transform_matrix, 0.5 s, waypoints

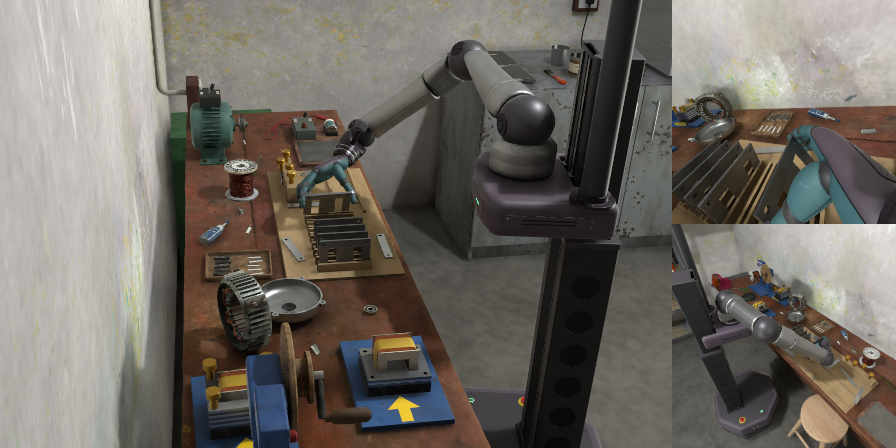R 487 -211 90, -15 76 -63, 96 25 8, 96, tips 15 -19 119, 20 114 119, 4 111 121, -13 110 120, -28 108 99. Base. Camera 387 1650 994, 4 -89 -46, -100 -5 2
matrix: -0.222 0.964 -0.147 0.487 0.594 0.253 0.764 -0.211 0.773 0.082 -0.628 0.090; gripper: 0.096; thumb: 0.015 -0.019 0.119; index: 0.020 0.114 0.119; middle: 0.004 0.111 0.121; ring: -0.013 0.110 0.120; little: -0.028 0.108 0.099
base: 0.000 0.000 0.000

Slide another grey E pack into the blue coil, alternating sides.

matrix: -0.269 0.959 -0.090 0.488 0.837 0.279 0.471 -0.205 0.477 0.051 -0.877 0.067; thumb: 0.015 -0.014 0.120; index: 0.021 0.104 0.122; ring: -0.012 0.107 0.120
